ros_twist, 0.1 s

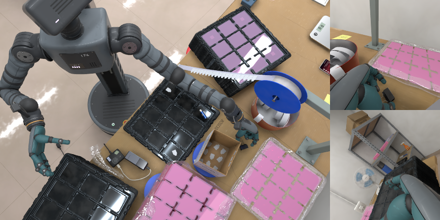R 464 -87 272, 54 84 -4, 84 -54 -5, 96, tips 15 -12 123, 21 106 124, 4 106 125, -13 107 122, -28 104 102. L 452 636 37, 63 -6 -78, -8 -100 1, 29, tips 15 -16 125, 15 -78 125, 7 -43 74, -10 -40 66, -22 -39 59. Camera 583 264 1116, -28 3 -96, 10 100 0

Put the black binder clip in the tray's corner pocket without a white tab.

right_twist: {linear: {x: 0.000, y: 0.000, z: 0.000}, angular: {x: 0.00, y: 0.00, z: 0.00}}
right_gripper: {position: 0.096}
right_thumb: {thumb_x: 0.000, thumb_y: 0.000, thumb_z: 0.000}
right_index: {index_x: 0.000, index_y: 0.000, index_z: 0.000}
right_middle: {middle_x: 0.000, middle_y: 0.000, middle_z: 0.000}
right_ring: {ring_x: 0.000, ring_y: 0.000, ring_z: 0.000}
right_little: {little_x: 0.000, little_y: 0.000, little_z: 0.000}
left_twist: {linear: {x: -0.002, y: 0.002, z: 0.003}, angular: {x: 0.00, y: 0.00, z: 0.00}}
left_gripper: {position: 0.029}
left_thumb: {thumb_x: 0.000, thumb_y: 0.000, thumb_z: 0.000}
left_index: {index_x: 0.000, index_y: 0.000, index_z: 0.000}
left_middle: {middle_x: 0.000, middle_y: 0.000, middle_z: 0.000}
left_ring: {ring_x: 0.000, ring_y: 0.000, ring_z: 0.000}
left_little: {little_x: 0.000, little_y: 0.000, little_z: 0.000}
